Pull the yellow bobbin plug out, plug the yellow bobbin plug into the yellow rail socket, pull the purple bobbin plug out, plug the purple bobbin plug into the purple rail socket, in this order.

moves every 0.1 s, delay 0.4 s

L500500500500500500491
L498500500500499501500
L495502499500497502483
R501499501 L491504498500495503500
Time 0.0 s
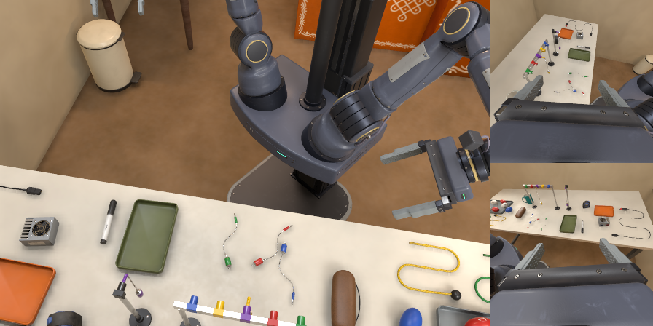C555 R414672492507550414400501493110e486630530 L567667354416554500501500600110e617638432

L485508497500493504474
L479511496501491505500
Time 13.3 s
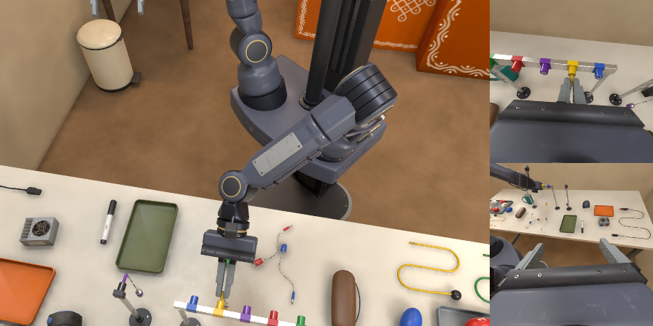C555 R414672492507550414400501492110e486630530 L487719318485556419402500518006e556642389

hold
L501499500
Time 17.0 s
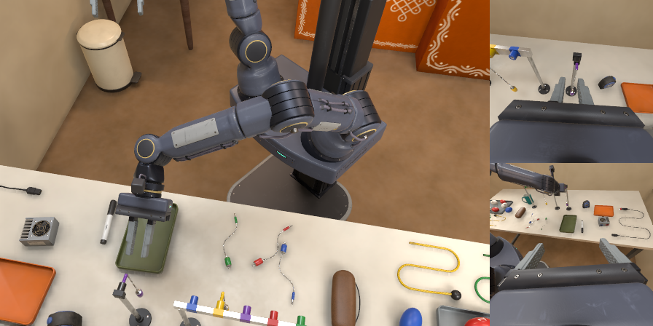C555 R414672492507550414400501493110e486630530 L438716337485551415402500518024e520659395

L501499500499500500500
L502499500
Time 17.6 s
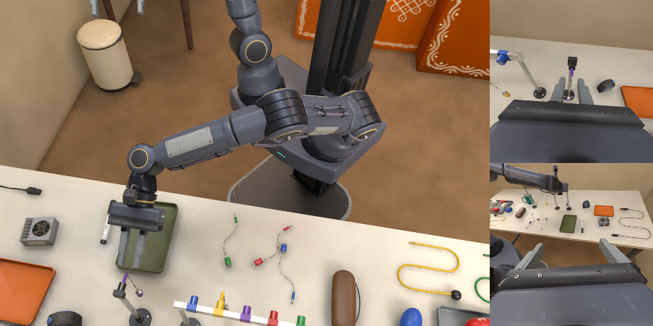C555 R414672492507550414400501492110e486630530 L436717333484550415402500518024e519661394

L499503487
L499503487
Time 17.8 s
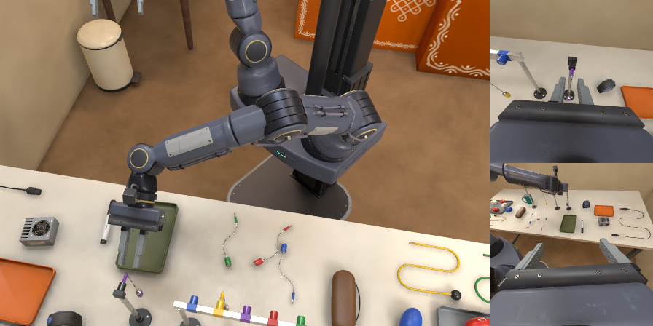C555 R414672492507550414400501492110e486630530 L436717333485550415402501518024e519661394

L500502489
L500500493
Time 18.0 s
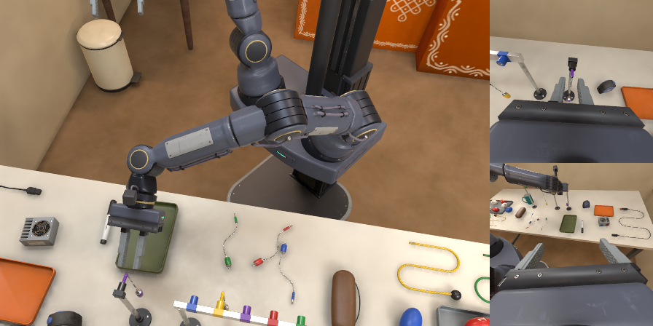C555 R414672492507550414400501492110e486630530 L436717332485550415402500518024e518662394

hold
hold
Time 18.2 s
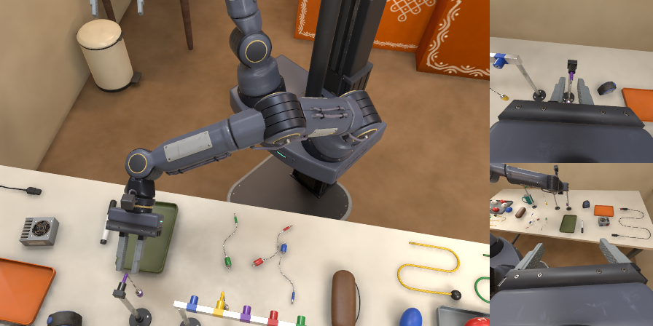C555 R414672492507550414400501492110e486630530 L435717330485550415402500518024e518663393

hold
L502499500500500501476
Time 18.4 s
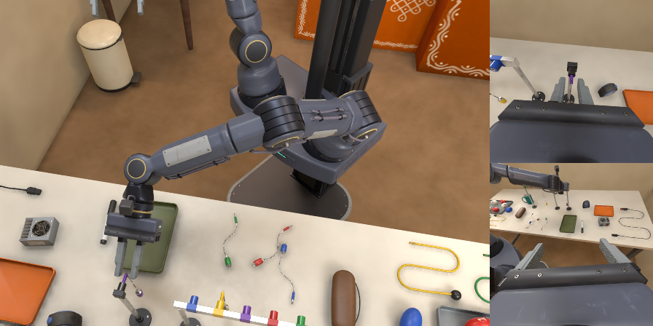C555 R414672492507550414400501492110e486630530 L435718327485550415402501518024e517665392

hold
hold
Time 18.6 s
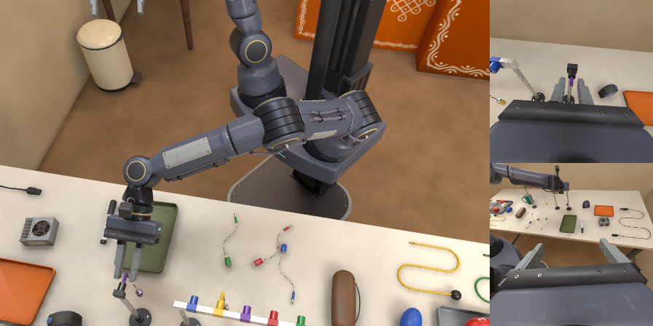C555 R414672492507550414400501492110e486630530 L435718327485550415402501518024e517665392

hold
hold
hold
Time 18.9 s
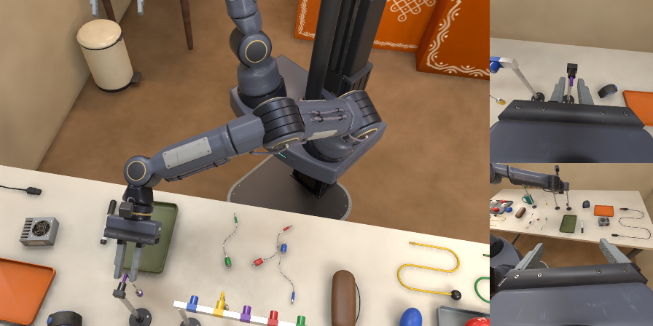C555 R414672492507550414400501492110e486630530 L435718327484550415402500518021e517665392

hold
hold
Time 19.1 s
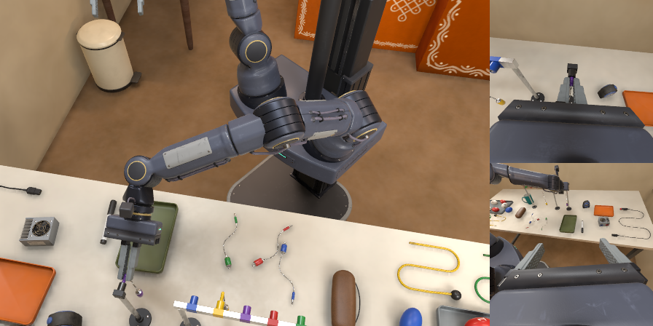C555 R414672492507550414400501492110e486630530 L435718327484550415402500518006e517665392

hold
hold
L502500499
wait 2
L503500502
L503500506
L504500512
L506500519
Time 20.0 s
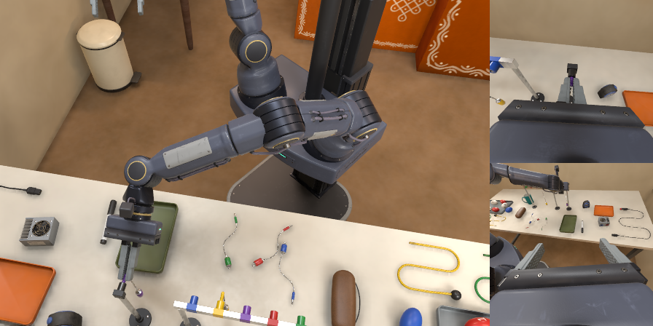C555 R414672492507550414400501492110e486630530 L435718327484550415402500518006e517665392

L511499522
L516498519
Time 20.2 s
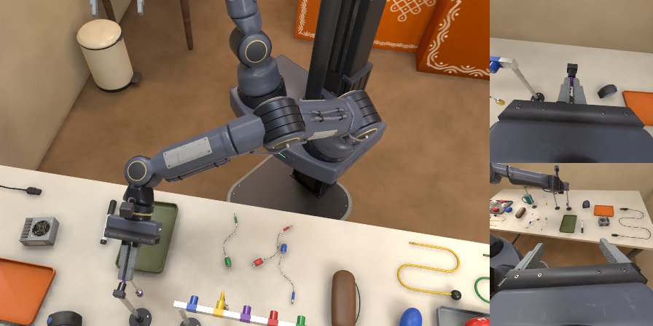C555 R413672491507550414400501492110e486630530 L435718327484549415402500518006e518664392

R501499499 L523499515
L529500512
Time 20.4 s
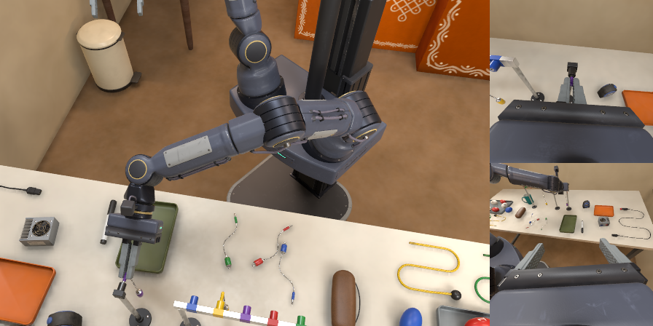C555 R414672491507550414400501492110e486630530 L436718330484550415402500518006e518663393

L537499507
L543499502
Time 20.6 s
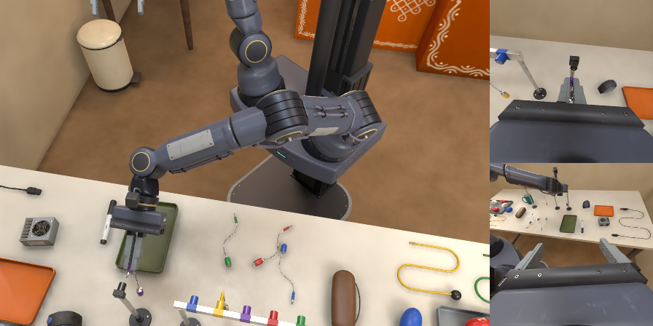C555 R414672492507550414400501492110e487630530 L437718333484550415402500518006e519661394

L548500496
L552500492
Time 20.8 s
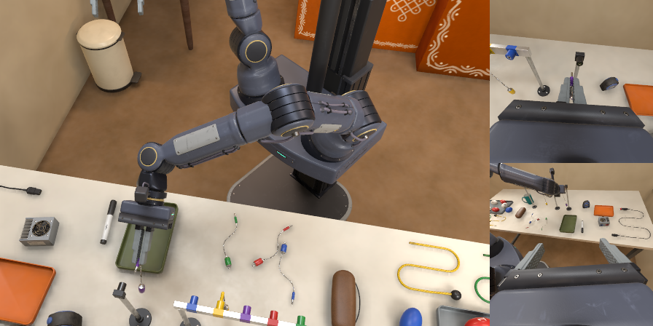C555 R414672492507550414400501492110e486630530 L442718336484550415402500518006e522658394

L554500490
L555499490
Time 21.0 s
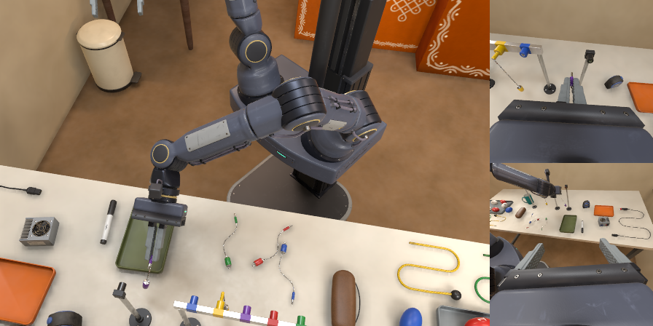C555 R414672492507550414400501492110e486630530 L452718337484550415402500518006e530651394

L556499490
L554500490
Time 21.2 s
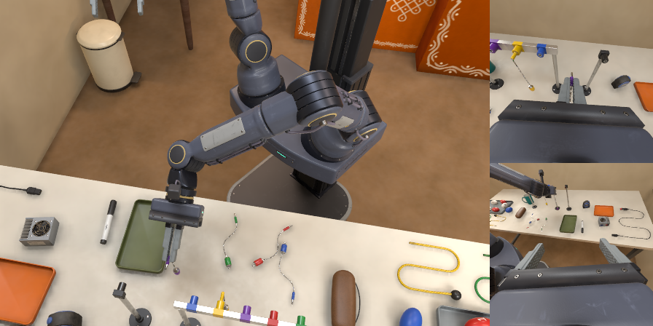C555 R414672492507550414400501492110e486630530 L460718336484550415402500518006e534649394

L549500487
L544500484
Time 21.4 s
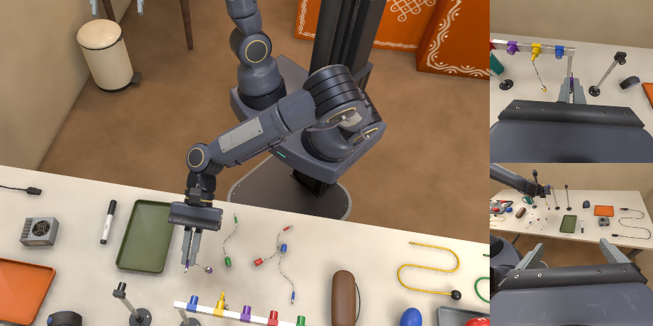C555 R414672492507550414400501492110e486630530 L474718334484550415402500518006e546643393

L536499483
L529500483
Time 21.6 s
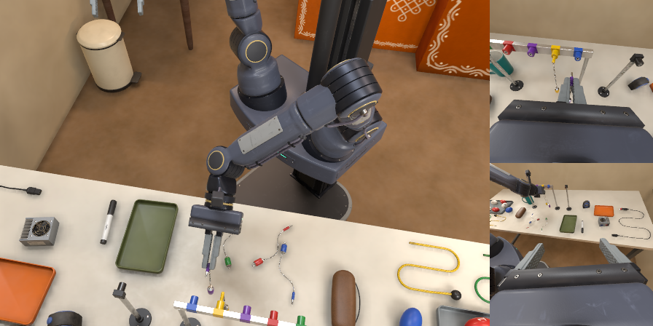C555 R414672492507550414400501492110e486630530 L484718332484550415402500518006e554640394

L520499484
L513499485
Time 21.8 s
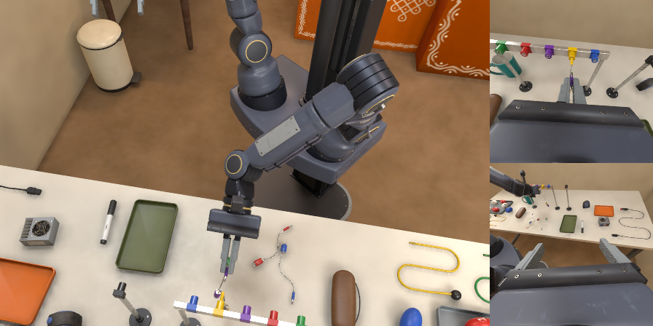C555 R414672492507550414400501492110e486630530 L491718330484550415402500518006e557639394

L506499487
L502499490
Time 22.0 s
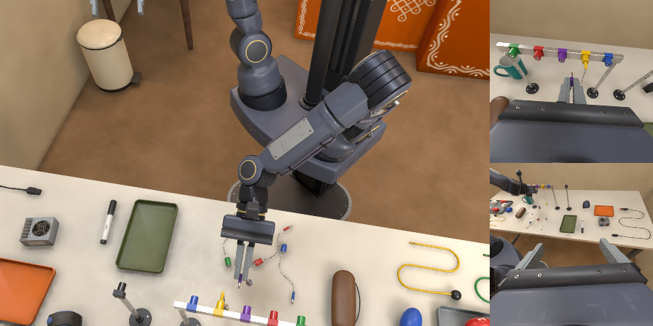C555 R414672492507550414400501492110e486630530 L498718326484550415402500518006e563637395

L500499495
hold
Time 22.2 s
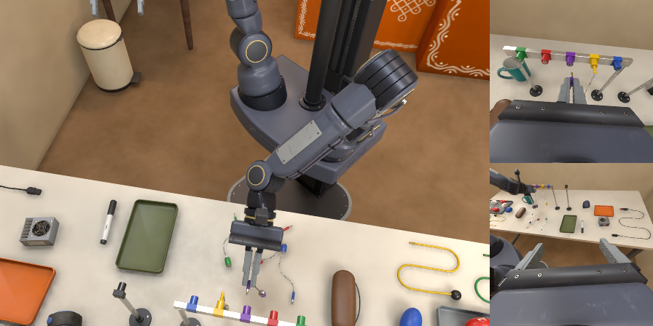C555 R414672491507550414400501492110e486630530 L502718322484550415402500518006e566637394

hold
hold
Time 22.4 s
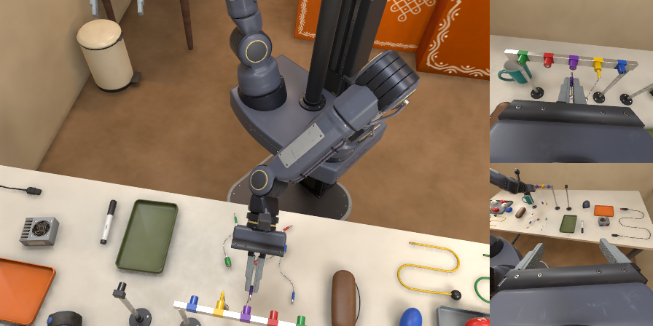C555 R414672491507550414400501492110e486630530 L503718320484550415402500518006e566637394

hold
hold
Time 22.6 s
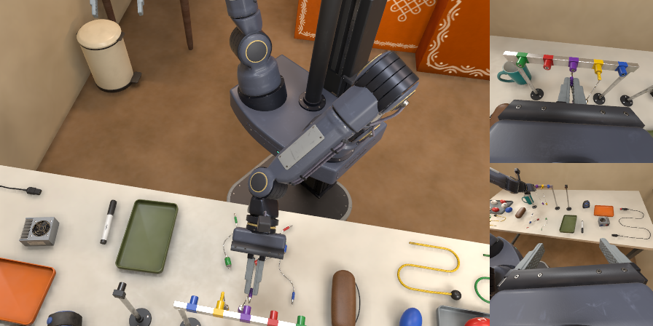C555 R414672491507550414400501492110e486630530 L502718319484550415402500518006e566637394

L500500501
hold
